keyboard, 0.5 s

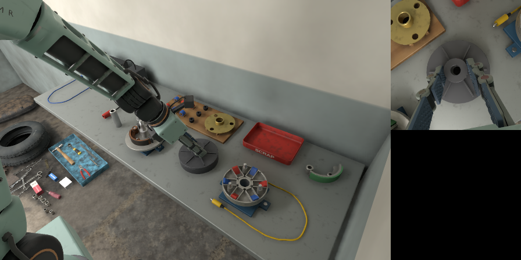R -54 528 500, 41 89 23, 49 0 -87, 41. Camera 588, -7 68 73, 99 10 0

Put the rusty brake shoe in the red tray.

> r3 z15
